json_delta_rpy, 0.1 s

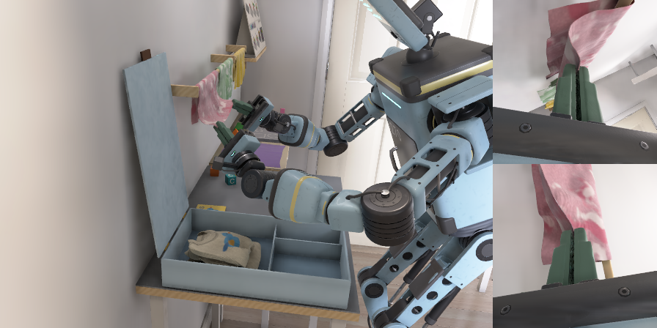R 601 -87 312, 69 58 44, -58 7 81, 2. L 636 119 303, 51 -74 43, -57 7 82, 2. Base. Camera 574 1205 648, -1 -92 -38, -100 0 4

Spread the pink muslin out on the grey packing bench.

{"right": {"position": {"x": -7.2, "y": 0.6, "z": 8.7}, "rotation": {"roll": 0.3, "pitch": 3.3, "yaw": -0.3}, "grip": 0.00}, "left": {"position": {"x": -6.4, "y": 1.1, "z": 9.0}, "rotation": {"roll": 0.5, "pitch": 3.4, "yaw": 0.1}, "grip": 0.00}}
